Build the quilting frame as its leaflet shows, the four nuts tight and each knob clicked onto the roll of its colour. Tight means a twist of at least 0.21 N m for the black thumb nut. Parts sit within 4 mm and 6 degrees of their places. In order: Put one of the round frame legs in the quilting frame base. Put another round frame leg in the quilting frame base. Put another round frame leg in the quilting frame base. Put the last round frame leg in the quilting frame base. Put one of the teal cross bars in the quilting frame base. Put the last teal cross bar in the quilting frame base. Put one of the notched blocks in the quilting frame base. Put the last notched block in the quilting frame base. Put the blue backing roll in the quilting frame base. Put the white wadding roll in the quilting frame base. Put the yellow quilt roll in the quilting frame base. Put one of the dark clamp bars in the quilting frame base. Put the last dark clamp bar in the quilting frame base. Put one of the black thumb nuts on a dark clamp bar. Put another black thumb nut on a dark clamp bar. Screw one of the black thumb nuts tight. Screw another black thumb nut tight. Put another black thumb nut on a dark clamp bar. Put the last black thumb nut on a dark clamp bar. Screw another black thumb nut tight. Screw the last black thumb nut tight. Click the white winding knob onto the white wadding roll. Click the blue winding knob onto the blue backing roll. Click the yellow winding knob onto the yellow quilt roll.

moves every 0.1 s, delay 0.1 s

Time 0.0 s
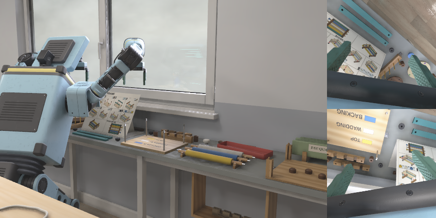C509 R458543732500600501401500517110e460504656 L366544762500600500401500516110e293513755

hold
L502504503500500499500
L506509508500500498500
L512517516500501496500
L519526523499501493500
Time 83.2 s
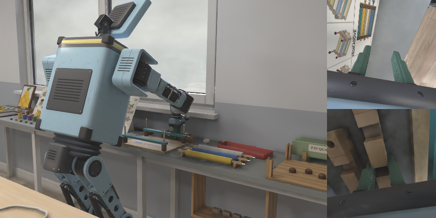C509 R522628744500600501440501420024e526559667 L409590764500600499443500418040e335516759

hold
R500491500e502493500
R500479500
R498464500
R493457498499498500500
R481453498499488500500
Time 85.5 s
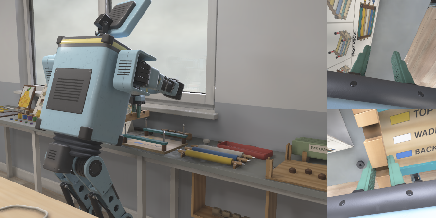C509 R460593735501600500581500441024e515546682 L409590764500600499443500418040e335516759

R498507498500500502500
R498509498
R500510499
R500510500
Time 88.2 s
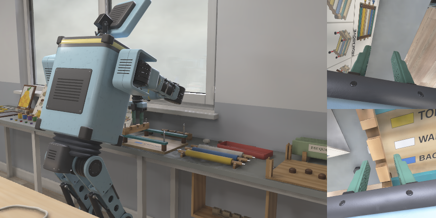C509 R465598736498600503577503436046e520548677 L409590764500600500443500418040e335516759

R553492514512541502500
R559497516512541502500
R560499516512540502500
R561500515512540501500
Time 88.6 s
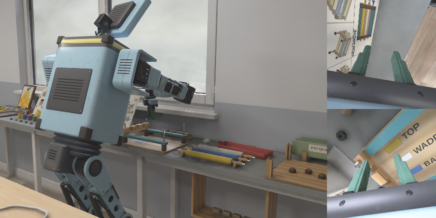C509 R489595743503598521526519405046e532550667 L409590764500600499443500418040e335516759

R560501515513541501500
R558503515513541501500
R550513512511535501500
R539525509509528501500
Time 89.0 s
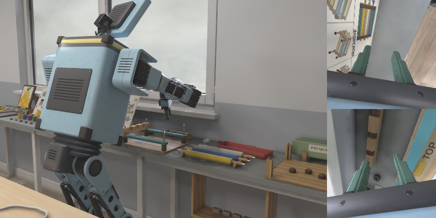C509 R515596749517593533467537413046e535553660 L409590764500600500443500418040e335516759

R522535506506519501500
R508539504503511500500e492515499
R502532504502505500500
R502520505501501500500
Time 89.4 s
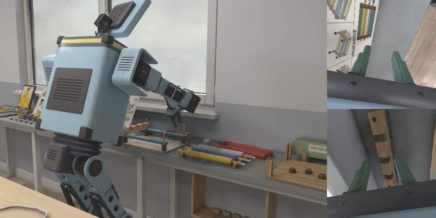C509 R524611751525591534446542427046e532560659 L409590764500600499443500418040e335516759

R501509503
hold
hold
hold
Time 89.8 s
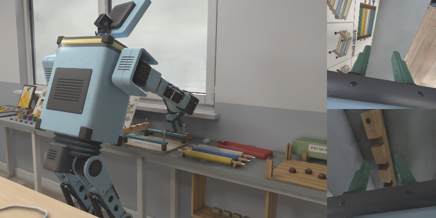C509 R525614753525591534446542427046e532560660 L409590764500600500443500418040e335516759

R502506502
R503511504
R504514505
R505514506500499499500
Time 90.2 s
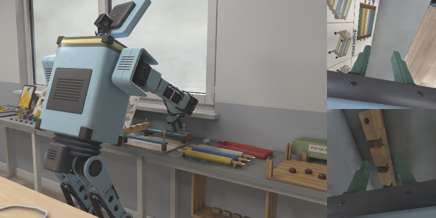C509 R526619754525591534446542427046e530562661 L409590764500600499443500418040e335516759

R505514506
R504514506
R504513505
R503510504
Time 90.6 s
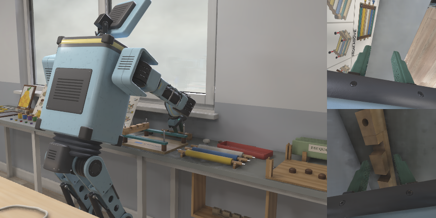C509 R528625757525590534447543427046e527563663 L409590764500600499443500418040e335516759

R502506503
hold
hold
R500500499500500500460
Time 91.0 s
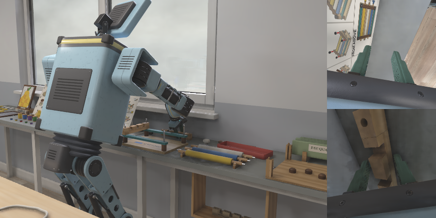C509 R528626757525590535447543427046e526563663 L409590764500600500443500418040e335516759

R500500499499500500460
R500500500499500500460
hold
hold
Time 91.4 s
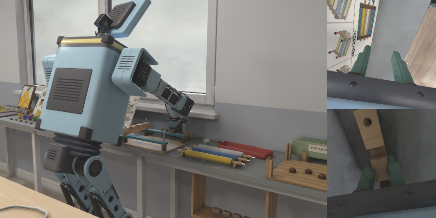C509 R528626757525591534447542426024e526563664 L409590764500600499443500418040e335516759

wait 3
R498492497
R495484493
R492478489
R489475486
